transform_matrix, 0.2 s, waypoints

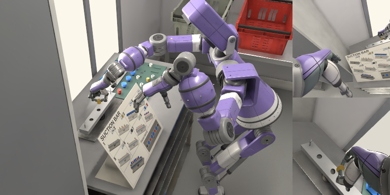R 705 -45 896, -1 0 -100, 99 -10 -1, 7, tips 18 31 107, 18 61 109, 6 46 63, -10 43 55. L 434 389 1221, 0 0 -100, -100 0 0, 96, tips 15 12 123, 21 -106 124, 4 -106 125, -13 -107 122. Base. Camera 473 1370 2033, -1 -79 -62, -100 2 0
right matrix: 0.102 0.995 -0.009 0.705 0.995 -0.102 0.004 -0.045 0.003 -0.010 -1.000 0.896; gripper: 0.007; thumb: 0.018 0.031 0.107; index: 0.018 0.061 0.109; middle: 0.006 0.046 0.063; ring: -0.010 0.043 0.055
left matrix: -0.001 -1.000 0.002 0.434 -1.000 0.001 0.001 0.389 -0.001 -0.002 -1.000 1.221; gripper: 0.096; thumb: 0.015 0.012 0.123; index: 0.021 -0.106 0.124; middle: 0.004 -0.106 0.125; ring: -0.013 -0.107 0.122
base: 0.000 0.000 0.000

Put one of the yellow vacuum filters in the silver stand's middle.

right matrix: 0.101 0.995 0.001 0.710 0.995 -0.101 0.004 -0.039 0.004 0.001 -1.000 0.875; gripper: 0.000; thumb: 0.018 0.036 0.105; index: 0.020 0.053 0.104; middle: 0.006 0.046 0.062; ring: -0.010 0.042 0.056
left matrix: 0.000 -1.000 0.000 0.434 -1.000 0.000 0.000 0.388 0.000 0.000 -1.000 1.221
